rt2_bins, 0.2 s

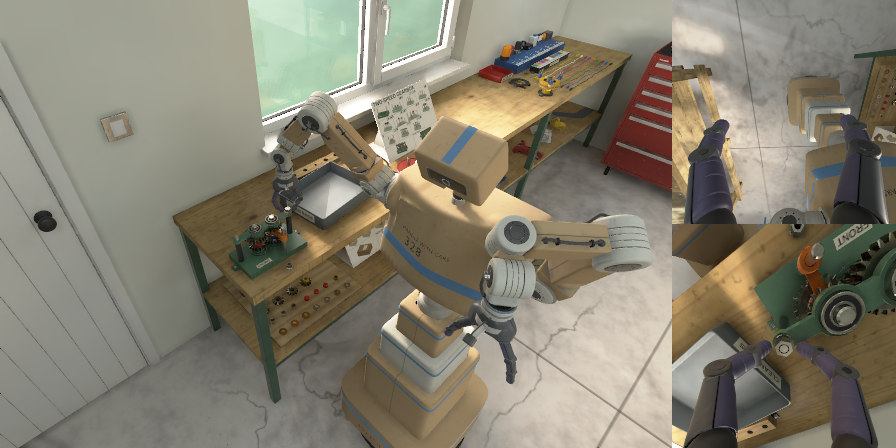R 172 -588 149, 0 0 -100, 83 -55 0, 28, tips 0 -23 146, 0 22 146. L 328 281 367, 0 0 -100, 0 -100 0, 126, tips 0 75 146, 0 -74 147. Base. Camera 876 429 1151, -51 -55 -66, -73 68 0

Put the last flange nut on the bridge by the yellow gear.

0 128 129 138 128 128 129 191 128 126 128 128 129 128 128 128 128 128 128 128 0 128 128 128 128 128 128 128 128 128
